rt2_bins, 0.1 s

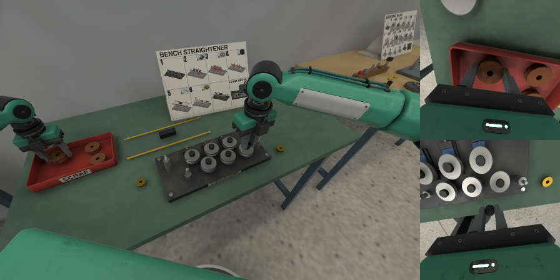R 511 -31 132, 0 0 -100, 60 -80 0, 20. L 414 642 28, 0 -1 -100, 60 -80 0, 53. Camera 134 18 526, 68 13 -72, 19 -98 0

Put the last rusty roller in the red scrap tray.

0 128 128 128 128 128 128 237 128 128 125 128 128 128 162
